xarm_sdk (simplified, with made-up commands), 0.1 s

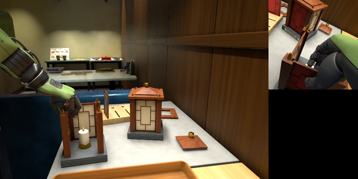R 440 -270 161, -1 22 -97, 99 14 2, 23, tips 15 28 124, 24 66 125, 6 66 125, -10 41 65. Base. Camera 648 -897 402, 4 97 -25, 100 -5 0
arm.set_servo_cartesian([440.3, -270.0, 161.2, 178.6, -12.9, 98.3])
arm.set_gripper_position(204)
arm.move_thumb(14.7, 27.8, 124.2)
arm.move_index(24.3, 65.8, 124.9)
arm.move_middle(5.9, 65.7, 124.9)
arm.move_ring(-10.0, 40.5, 65.5)
base.move(0.0, 0.0, 0.0)

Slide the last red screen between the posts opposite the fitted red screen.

arm.set_servo_cartesian([441.1, -270.0, 174.5, 178.7, -12.9, 98.3])
arm.set_gripper_position(206)
arm.move_thumb(14.7, 27.9, 124.2)
arm.move_index(24.2, 65.9, 124.9)
arm.move_middle(5.9, 65.8, 124.8)
arm.move_ring(-10.0, 40.5, 66.1)
